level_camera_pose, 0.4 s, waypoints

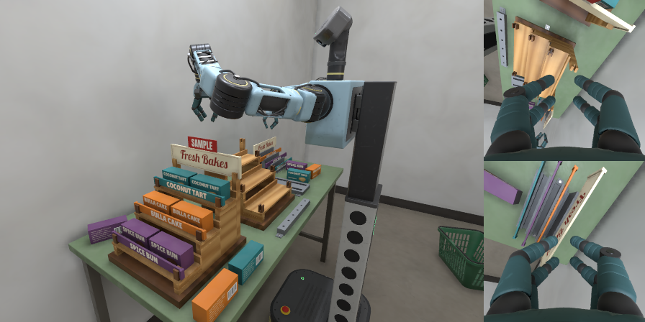R 182 279 1612, -16 99 5, -99 -16 2, 17, tips 19 -17 131, 19 16 131, -19 16 131, -19 -16 131. L -129 124 943, 4 97 24, -98 0 19, 28, tips 19 22 131, 19 -22 131, -19 -22 131, -19 22 131. Base. Camera 532, 0 31 95, 100 0 0
R546570653484599505401484502017t500500500i500500500m500500500r500500500 L468531486504597524402500519028t500500500i500500500m500500500r500500500 B500500500

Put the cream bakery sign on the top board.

R546587662484598510418481554017i500501500m500500499 L468531486505597524402500519027m500501500
